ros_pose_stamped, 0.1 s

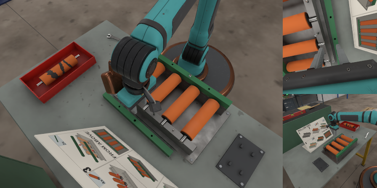R 653 266 123, -1 0 -100, 98 22 -1, 36. Camera 784 497 650, -27 -43 -86, -83 55 -2
pose: {position: {x: 0.6531, y: 0.2660, z: 0.1230}, orientation: {x: -0.624, y: -0.781, z: 0.002, w: 0.004}}
gripper: {position: 0.0356}

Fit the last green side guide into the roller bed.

pose: {position: {x: 0.6748, y: 0.2664, z: 0.0764}, orientation: {x: -0.624, y: -0.781, z: 0.000, w: -0.001}}
